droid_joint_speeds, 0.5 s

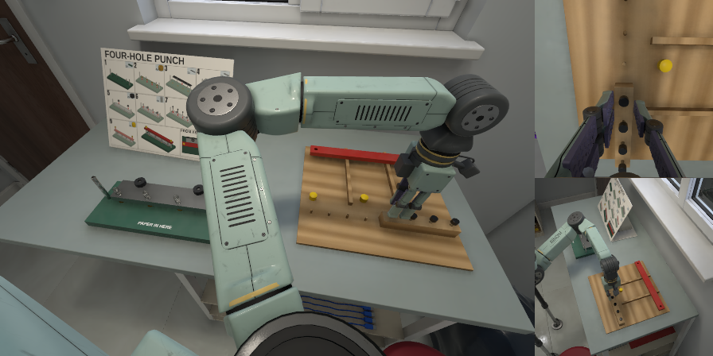R joints -48 107 80 115 70 92 4, 638 -96 83, 0 0 -100, 96 29 0, 26. Torso joints 555. Base. Camera 228 35 505, 62 30 -73, 43 -90 0

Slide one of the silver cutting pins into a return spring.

[0.00, -0.04, 0.06, 0.03, 0.06, -0.05, -0.02, 0.78, 0.000, 0.000, 0.000, 0.000]
